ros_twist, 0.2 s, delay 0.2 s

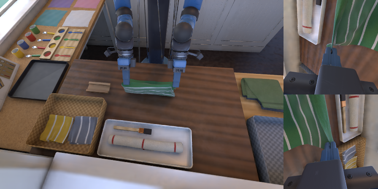R 618 -117 984, 56 0 -83, 83 1 56, 2. L 615 120 983, 56 0 -83, -83 -1 -56, 2. Base. Camera 987 36 1540, -48 -11 -87, -11 99 -6

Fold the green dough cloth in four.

right_twist: {linear: {x: 0.068, y: -0.003, z: -0.056}, angular: {x: 0.00, y: 0.07, z: 0.01}}
right_gripper: {position: 0.000}
left_twist: {linear: {x: 0.068, y: -0.003, z: -0.058}, angular: {x: 0.03, y: 0.05, z: 0.00}}
left_gripper: {position: 0.000}
cmd_vel: {linear: {x: 0.000, y: 0.000}, angular: {z: 0.00}}
